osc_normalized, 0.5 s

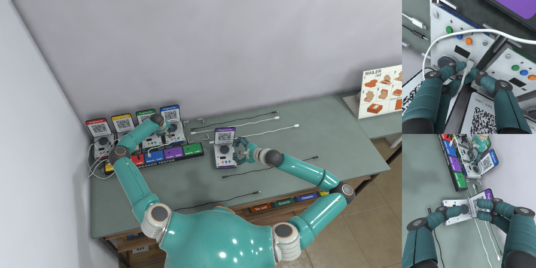R 493 -24 245, 45 70 -55, 77 1 64, 25, tips 0 -21 130, 12 20 131, -12 20 130. L 668 375 76, 39 0 -92, -66 70 -27, 0, tips 0 9 145, 12 -12 147, -12 4 143. Base. Camera -273 3 1388, 59 10 -80, 16 -99 -1

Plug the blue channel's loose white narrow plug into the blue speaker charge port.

[0.000, 0.000, 0.000, 0.000, 0.000, 0.000, 0.60, 0.000, 0.000, 0.000, 0.000, 0.000, 0.000, 0.000, 0.000, 0.000, 0.012, 0.008, -0.019, -0.001, -0.003, -0.018, 1.00, 0.000, -0.020, -0.015, 0.000, 0.017, -0.006, 0.000, 0.014, -0.006, 0.000, 0.000, 0.000]
